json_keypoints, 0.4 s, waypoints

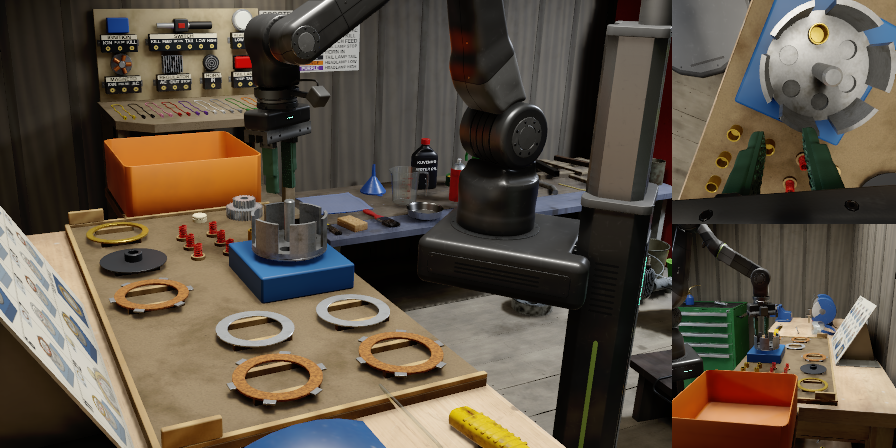R 330 343 1030, -5 1 -100, 16 99 0, 31. Base. Camera -251 1359 1357, 41 -86 -32, -90 -43 2
{"arm": {"points": [336.1, 342.1, 1149.4, 326.2, 317.7, 1029.6, 334.2, 367.8, 1029.5]}, "base": [0.0, 0.0, 0.000]}

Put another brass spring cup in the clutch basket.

{"arm": {"points": [384.6, 305.5, 1071.2, 380.0, 280.3, 951.3, 388.1, 330.4, 951.2]}}
